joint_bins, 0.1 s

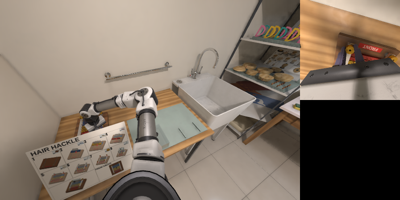R joints 15 95 -110 95 93 -69 -140, 697 263 827, 0 0 -100, -62 78 0, 24. Torso joints 673. Base. Camera 253 -15 1473, 74 -14 -66, -18 -98 0

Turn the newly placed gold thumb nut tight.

128 129 128 128 130 129 170 0 128 128 128 128
